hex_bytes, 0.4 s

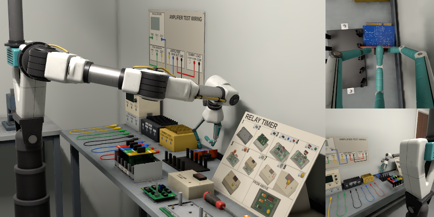R 187 611 2134, -7 92 37, 98 13 -13, 49, tips 0 -31 200, 27 15 200, 27 -16 165. Base. Camera 676, 0 21 98, 100 0 0

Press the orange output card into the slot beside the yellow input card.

77983198A81B7E280CB74800800800800800800800800800800800800
